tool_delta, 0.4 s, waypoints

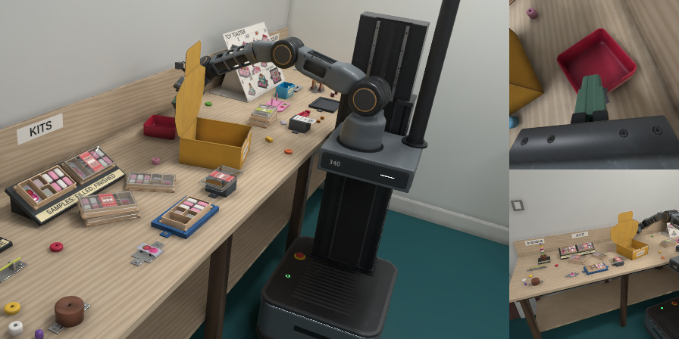R -209 654 1825, -48 56 -67, -82 -1 58, 0. Base. Camera 747, 5 43 90, 99 -11 0

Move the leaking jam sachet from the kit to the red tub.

R510498522500501500500 B500500500
